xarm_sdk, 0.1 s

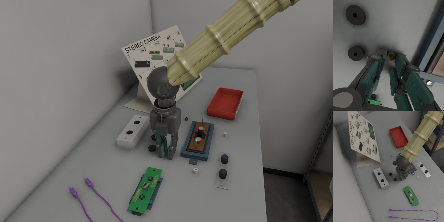R 860 -25 20, 0 0 -100, -99 -17 0, 19. Camera 609 433 498, 40 -74 -54, -89 -45 -5
arm.set_servo_cartesian([859.9, -25.3, 20.0, -179.9, -0.2, -80.2])
arm.set_gripper_position(146)

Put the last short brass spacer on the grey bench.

arm.set_servo_cartesian([859.8, -25.2, 20.0, -179.9, -0.2, -80.2])
arm.set_gripper_position(164)
